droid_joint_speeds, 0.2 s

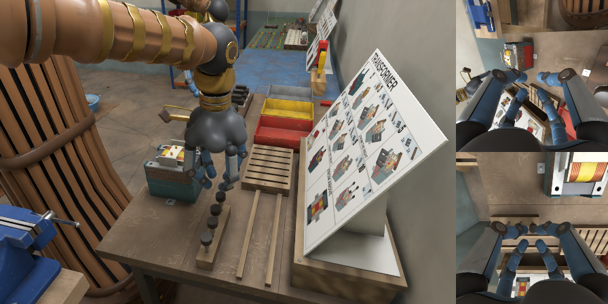R joints 40 86 -110 109 79 -73 22, 613 -140 140, 0 0 -100, 64 76 0, 29, tips 0 -25 179, 25 0 179, 0 24 179, -24 0 179. L joints 89 71 -112 134 92 -54 -2, 442 173 205, 6 -70 -71, -75 44 -50, 35, tips 0 28 179, 27 0 179, 0 -28 179, -28 0 178. Torso joints 471. Base. Camera 788 -573 542, -27 77 -58, 95 32 0

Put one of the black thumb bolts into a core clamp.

[-0.06, -0.14, -0.09, -0.15, -0.13, 0.06, -0.03, 0.85, 0.000, 0.000, 0.000, 0.000, 0.000, 0.000, 0.000, 0.000, 0.000, 0.000, 0.000, 0.000, 0.00, 0.00, 0.00, 0.00, 0.00, 0.00, 0.00, 0.82, 0.000, 0.000, 0.000, 0.000, 0.000, 0.000, 0.000, 0.000, 0.000, 0.000, 0.000, 0.000, 0.001, 0.000, 0.000, 0.00]
